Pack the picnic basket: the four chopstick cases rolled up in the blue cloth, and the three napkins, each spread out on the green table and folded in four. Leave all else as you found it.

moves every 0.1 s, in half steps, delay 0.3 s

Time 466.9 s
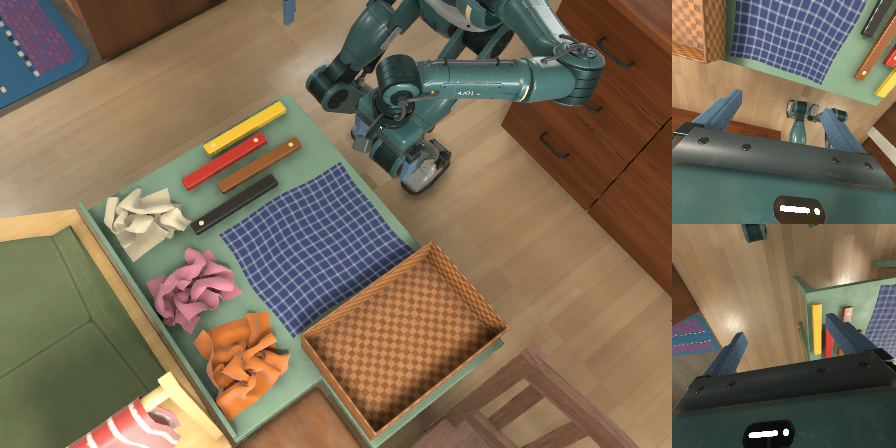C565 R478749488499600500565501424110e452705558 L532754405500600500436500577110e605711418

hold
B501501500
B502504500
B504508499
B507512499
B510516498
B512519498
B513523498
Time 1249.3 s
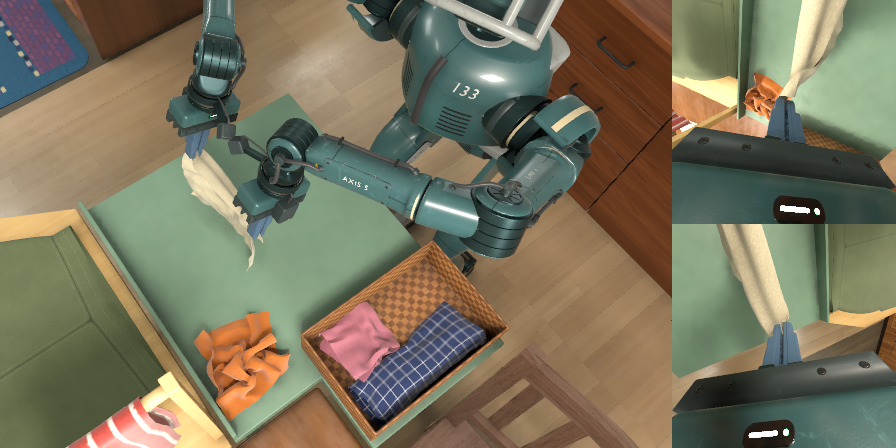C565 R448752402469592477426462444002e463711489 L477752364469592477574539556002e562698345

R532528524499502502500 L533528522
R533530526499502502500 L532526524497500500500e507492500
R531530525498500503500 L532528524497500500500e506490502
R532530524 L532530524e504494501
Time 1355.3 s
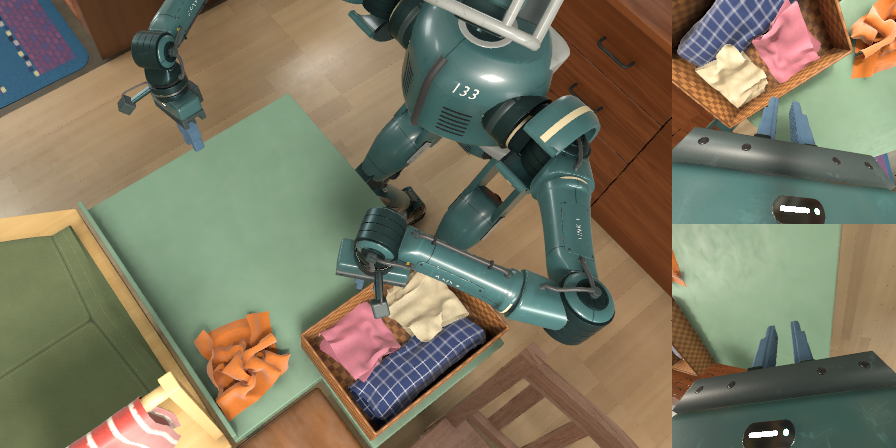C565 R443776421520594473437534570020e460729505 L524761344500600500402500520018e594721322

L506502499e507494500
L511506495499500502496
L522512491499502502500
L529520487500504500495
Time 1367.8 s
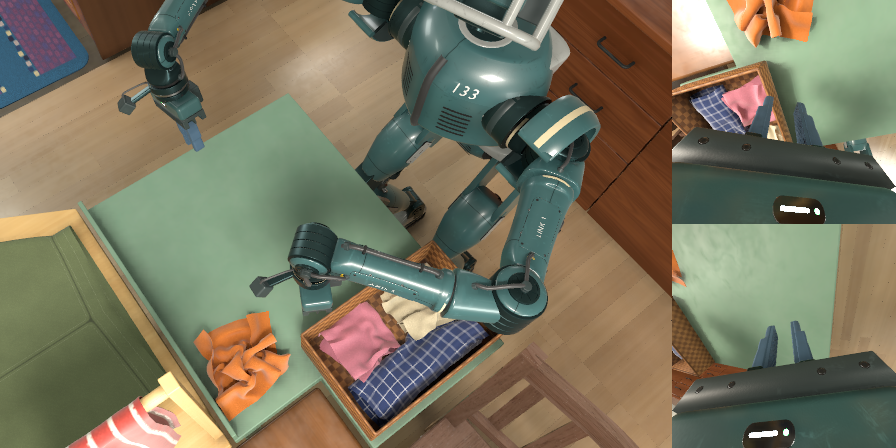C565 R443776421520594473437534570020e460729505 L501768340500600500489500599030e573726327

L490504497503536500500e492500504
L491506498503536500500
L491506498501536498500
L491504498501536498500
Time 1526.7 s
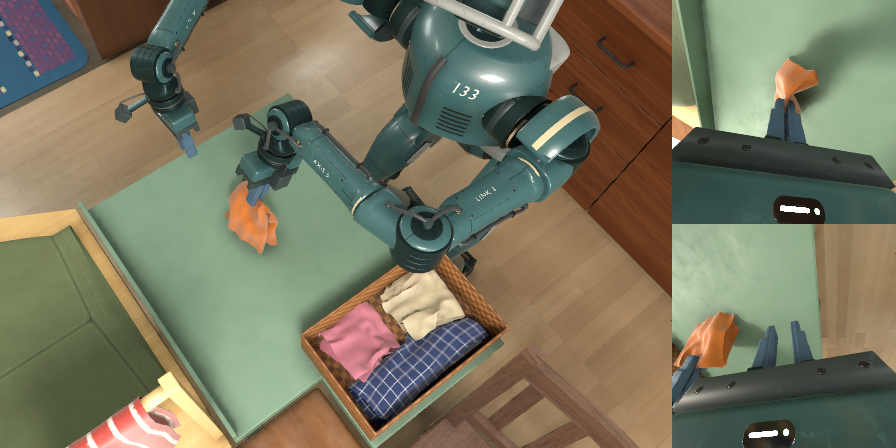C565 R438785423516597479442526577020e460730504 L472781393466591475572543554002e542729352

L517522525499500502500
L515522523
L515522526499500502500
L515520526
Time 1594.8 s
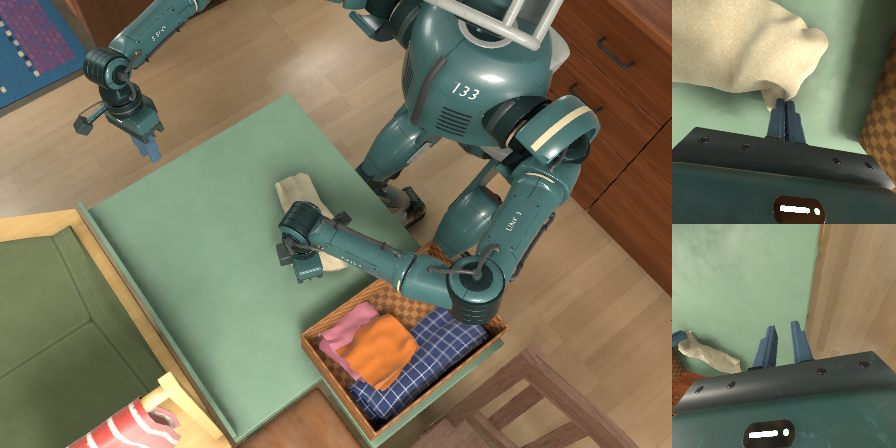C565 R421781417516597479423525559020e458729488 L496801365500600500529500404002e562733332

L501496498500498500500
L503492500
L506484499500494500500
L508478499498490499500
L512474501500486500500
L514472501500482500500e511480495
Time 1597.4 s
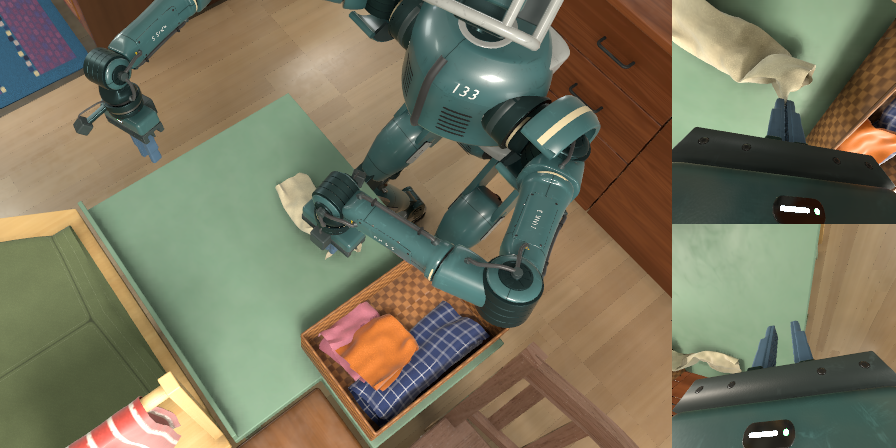C565 R421781417516597479423525559020e458729488 L509784371500600500573500432002e571722329

L485452521
L485452521
L485452521
L485454521
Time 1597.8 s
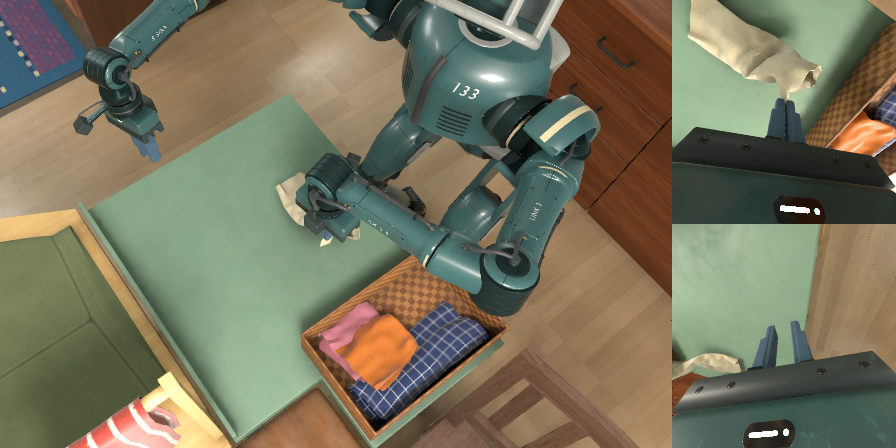C565 R421780417516597479423525559020e458729488 L506775375500600500573500432002e568717331

L482454521500502500500
L479454519e480474527
L476454519500504500500e479474529
L476456519500506500500e477478528
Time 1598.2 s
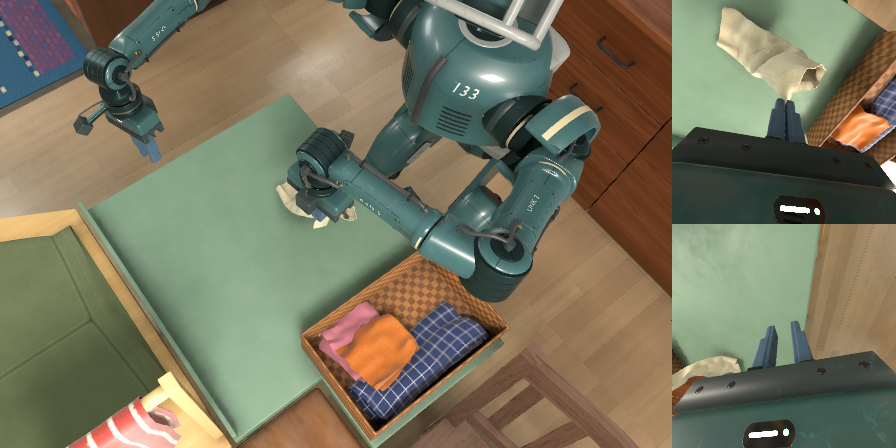C565 R421781417516597479423525559020e458729488 L503764379500600500573500432002e565713335

L474456518500508500500e477480528
L473456517500508500500
L474456515500506500500
L475454514500506500500
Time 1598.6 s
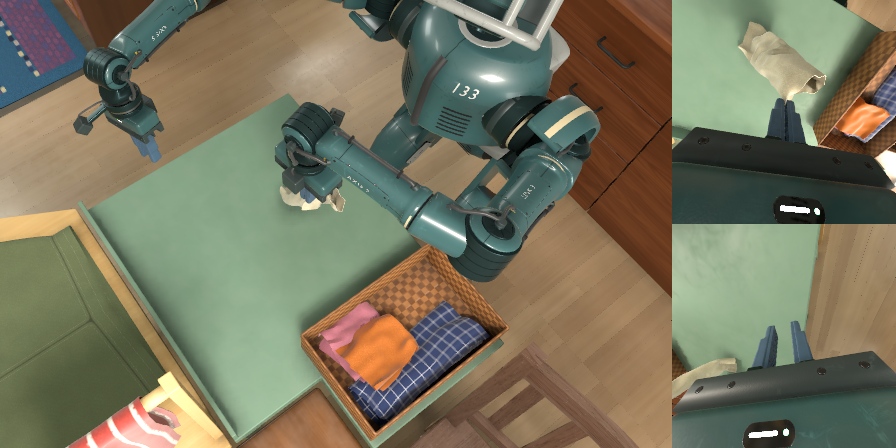C565 R421780417516597479423525559020e458729488 L498754383500600500571500429002e560708341

L475454511499508502500
L474456508499510502500
L475458507500510500500
L481462506500508500500
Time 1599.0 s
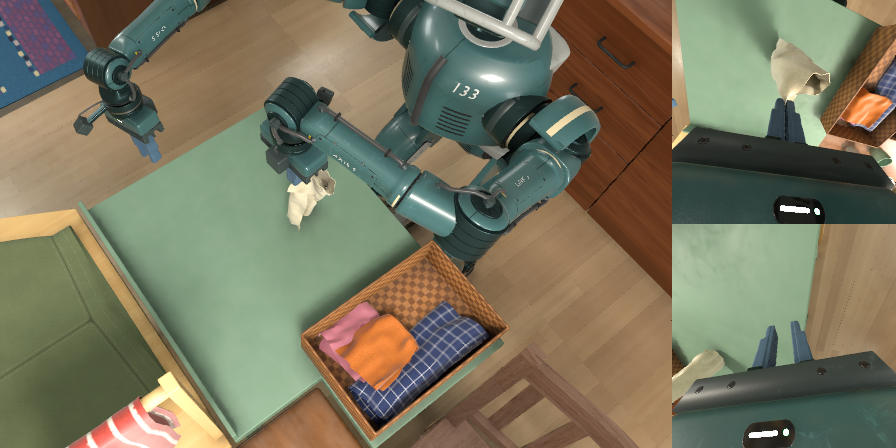C565 R421781417516597479423525559020e458729488 L492744387501600500567500425002e555704347

L486474502500506500500
L492486501500504500500
L496494499e501492508
hold
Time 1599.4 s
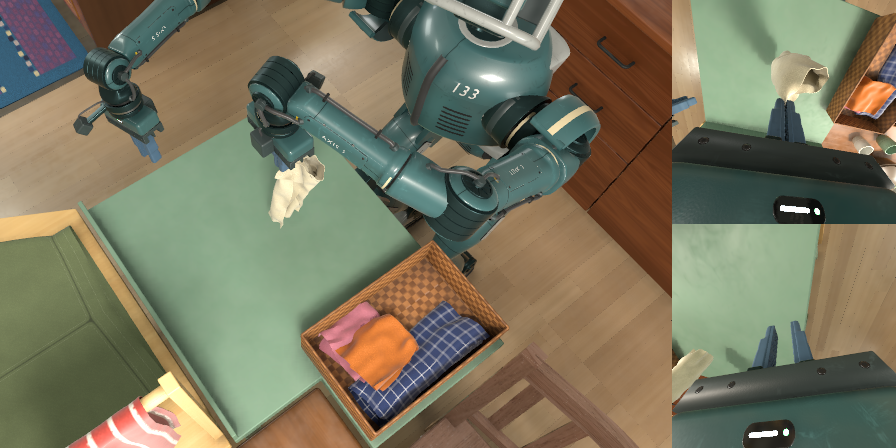C565 R421781417516597479423525559020e458729488 L488736388500600500562500421002e551702354

L500498500
hold
hold
hold
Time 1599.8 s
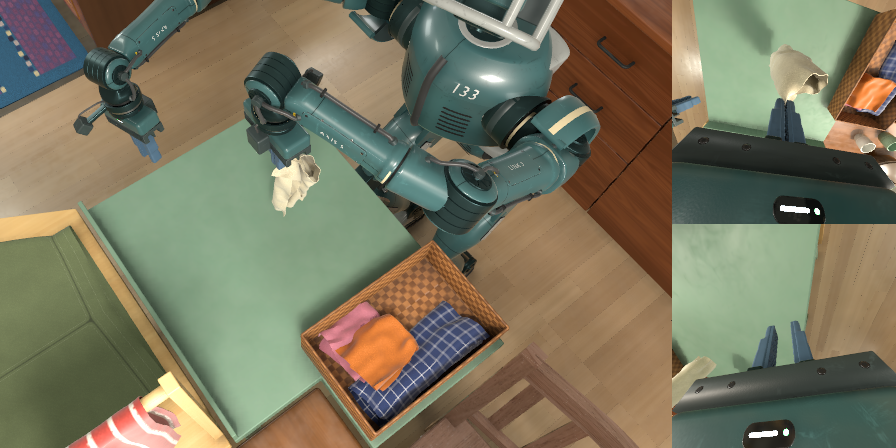C565 R421780417516597479423525559020e458729488 L487734388500600500560500420002e551700356

hold
hold
hold
hold
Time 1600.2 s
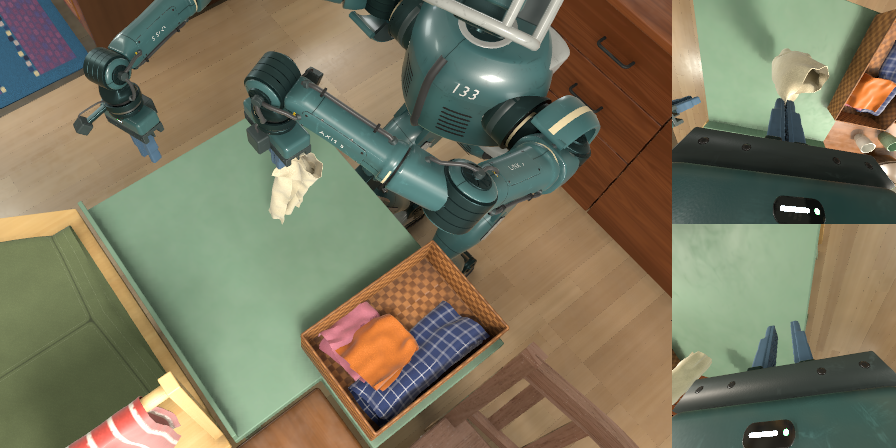C565 R421780417516597479423525559020e458729488 L487734388500600500560500420002e551700356

hold
hold
hold
hold
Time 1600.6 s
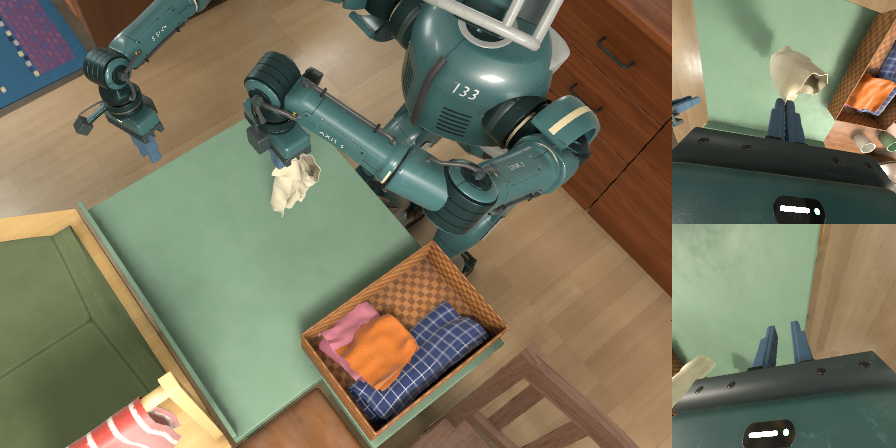C565 R421781417516597479423525559020e458729488 L487734388500600500560500420002e551700356

hold
hold
hold
hold
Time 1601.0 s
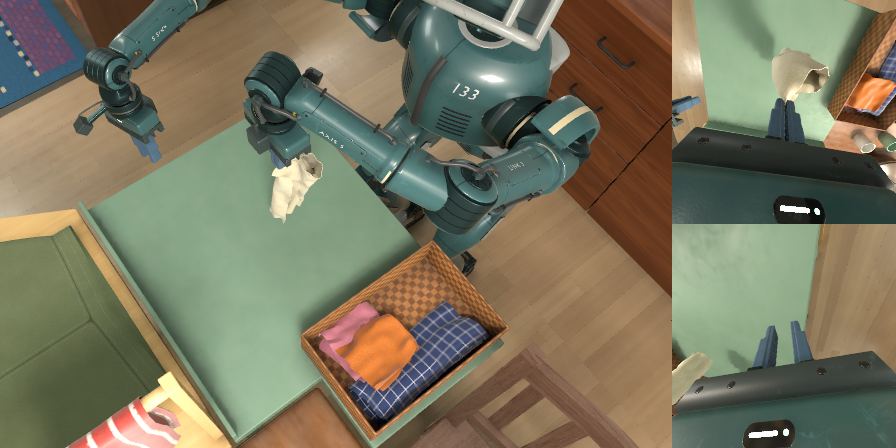C565 R421781417516597479423525559020e458729488 L487734388500600500561500420002e551700356

L502500497
L507500490
L514502481
L520502473
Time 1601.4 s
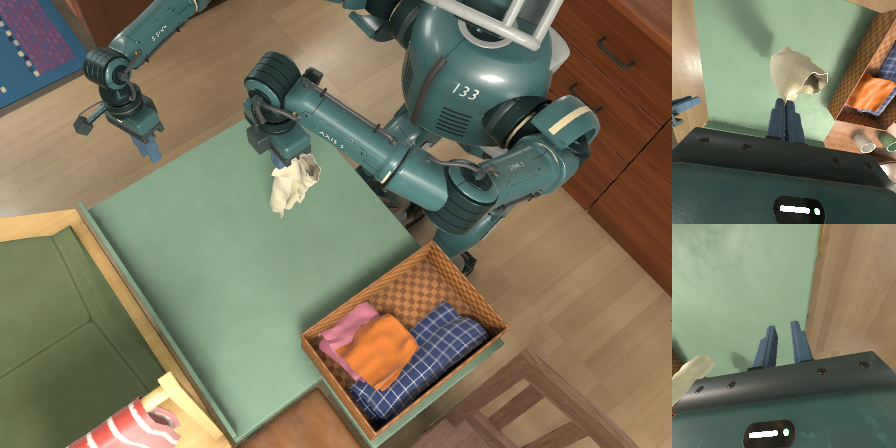C565 R421781417516597479423525559020e458729488 L487734388500600500561500420002e551700356

L524502468
L527504463
L528508461
L528510461e535504466
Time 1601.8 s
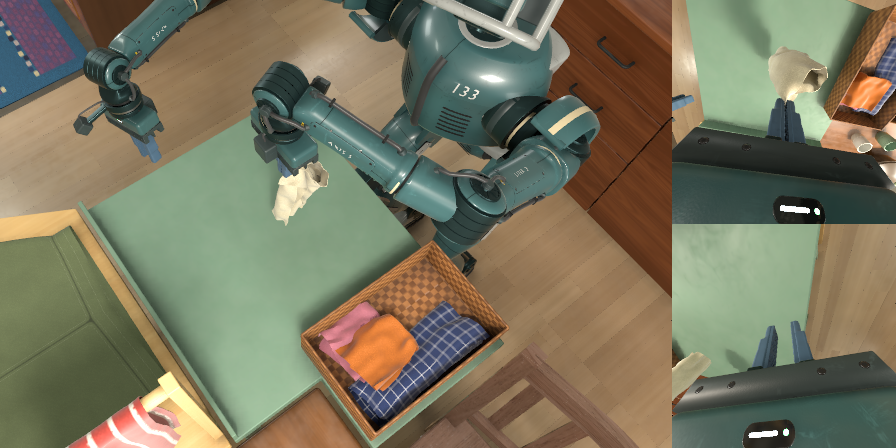C565 R421781417516597479423525559020e458729488 L490735383500600500561500420002e554701352

L527514463500502500500e534504468
L526520465
L520530473
L514538481
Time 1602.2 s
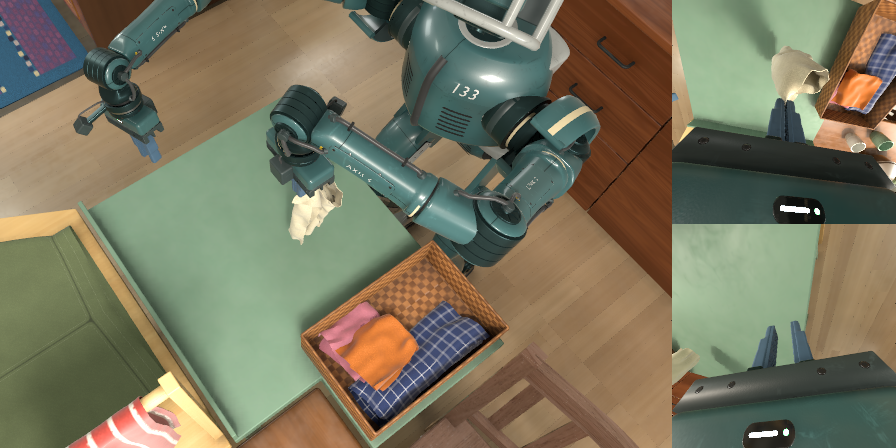C565 R421780417516597479423525559020e458729488 L496737375500600500560500420002e560702344

L508544489
L504546495
L496544509
L486538519e486510505
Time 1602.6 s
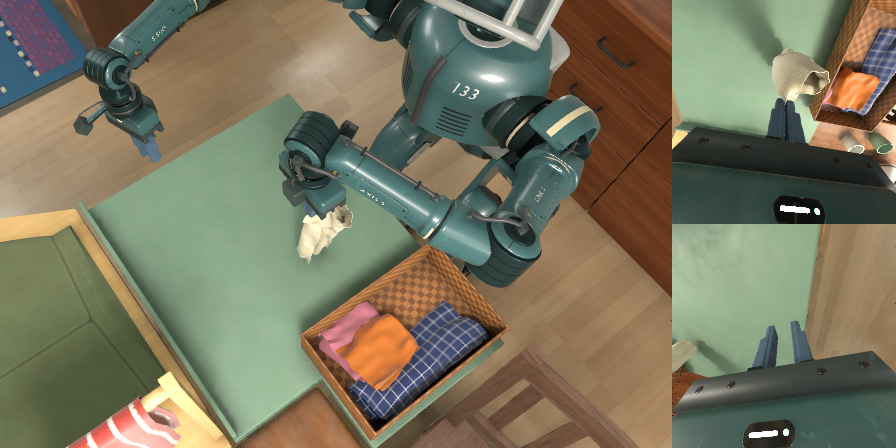C565 R421781417516597479423525559020e458729488 L500744370500600500560500420002e565706338

L480534527e479506512
L478532531e475508514
L480534530e475512514
L480534530e474512515
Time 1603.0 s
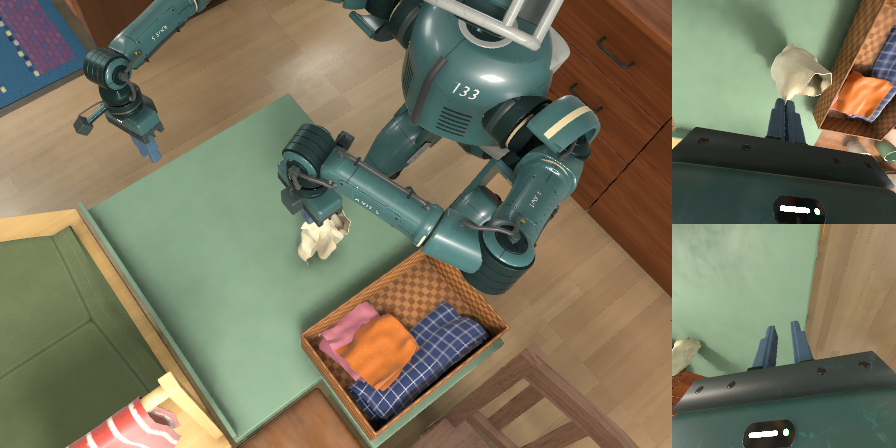C565 R421781417516597479423525559020e458729488 L499753372500600500560500420002e564710337

L480532527
L479534529
L479536529
L480532527
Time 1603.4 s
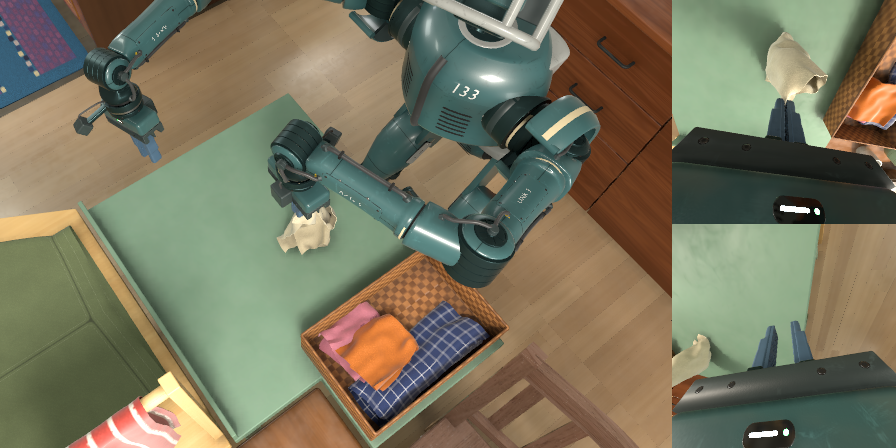C565 R421781417516597479423525559020e458729488 L494760378500600500560499420002e559712340

L479532529
L479532529
L479532529
L479534529e475512524
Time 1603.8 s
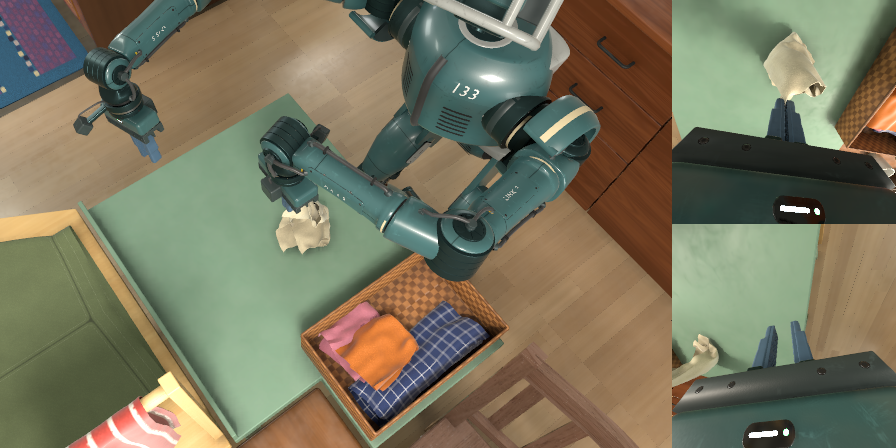C565 R421780417516597479423525559020e458729488 L489767384500600500560500420002e553715344

L480534530e478510523
L480532530
L480532527
L479534529
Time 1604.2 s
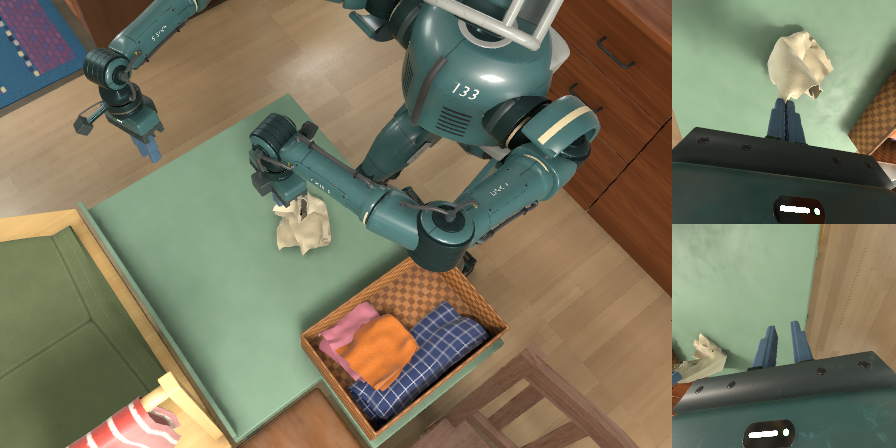C565 R421781417516597479423525559020e458729488 L485775391501600500560499420002e547718348

L480534527
L480534527
L479534529
L480534530
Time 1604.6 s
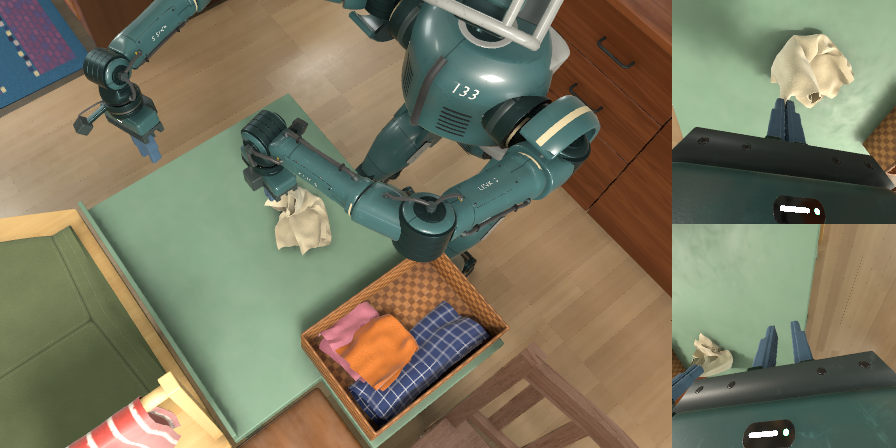C565 R421780417516597479423525559020e458729488 L480782397501600500560500420002e542722354

L479530529
L479530529e480516535
L478530531e480516537
L476528532e480518540
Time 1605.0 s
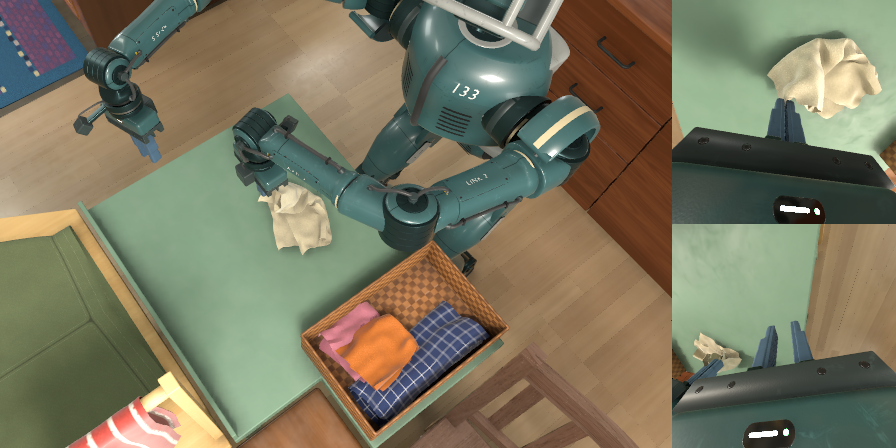C565 R421781417516597479423525559020e458729488 L475789403501600500560500420002e537727360

L475526534e485516541
L478526533
L478522531
L481518526
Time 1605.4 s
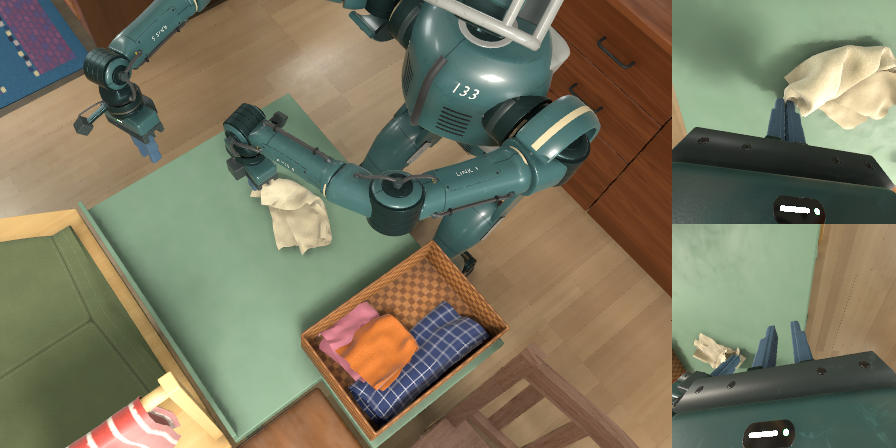C565 R421781417516597479423525559020e458729488 L470795410501600500560499420002e533731368

L487512518
L492508511
L495504506
hold
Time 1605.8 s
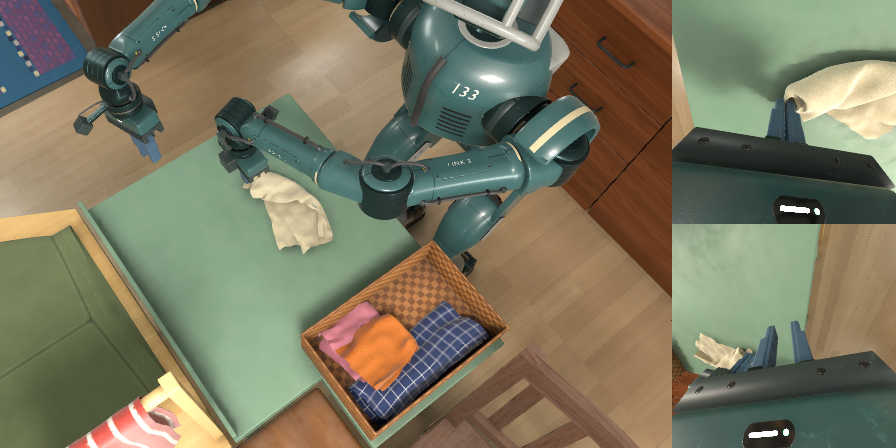C565 R421780417516597479423525559020e458729488 L466800416501600500560499420002e529735377

hold
hold
L500500500500500500510
L500500500500500500505
L500498500500500500510
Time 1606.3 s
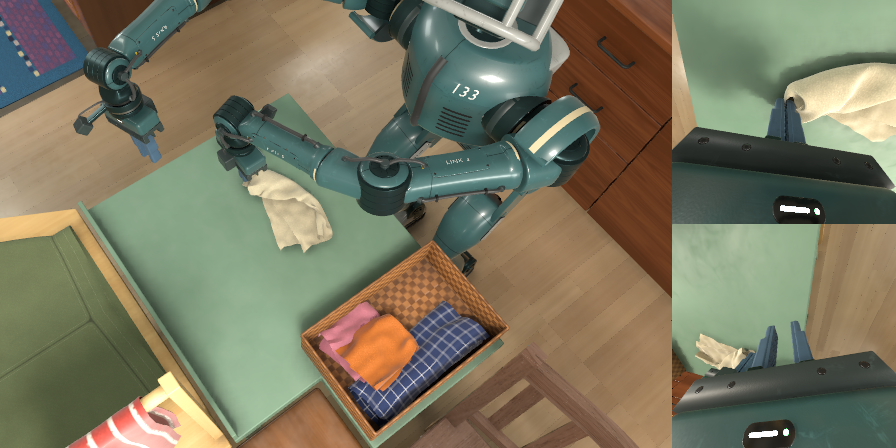C565 R421780417516597479423525559020e458729488 L465801417500600500560500420002e529736379

L500496500
L500496500502500501507
hold
L498498499
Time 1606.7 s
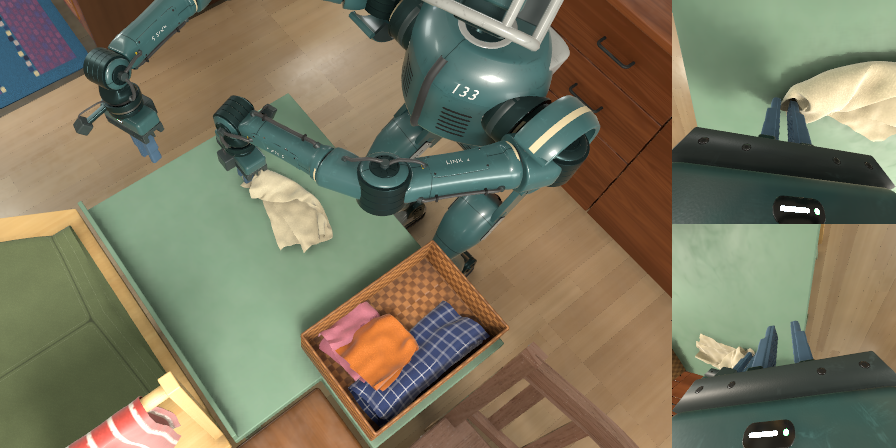C565 R421781417516597479423525559020e458729488 L465800417500600500560500420014e529736379

hold
L499500502
hold
hold
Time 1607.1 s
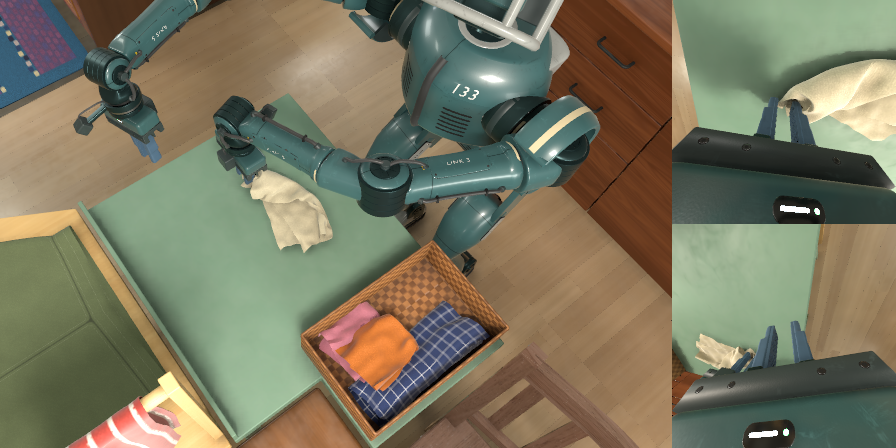C565 R421781417516597479423525559020e458729488 L465800417500600500560500420018e529736379

hold
L500494500
L500484500
L501468498
L502456497498498499504
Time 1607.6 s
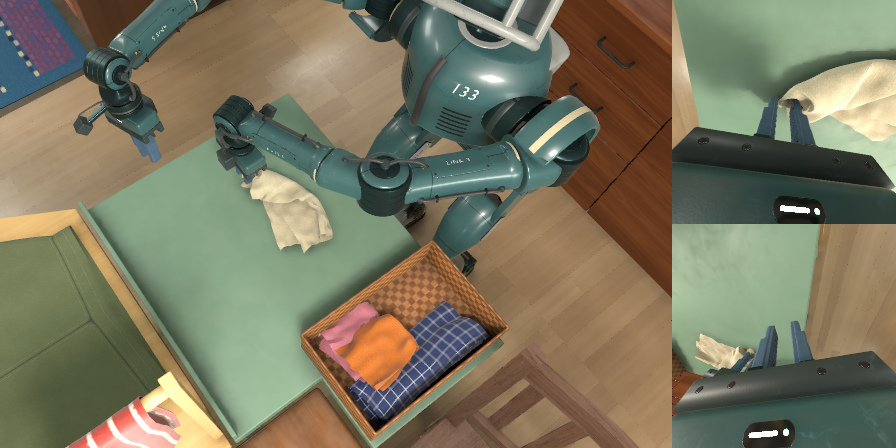C565 R421781417516597479423525559020e458729488 L465800417500600500560500420018e529736379

L508452489
L514452478500496500503
L523462462500494500500e516468455
L530472452500492500500e521472444
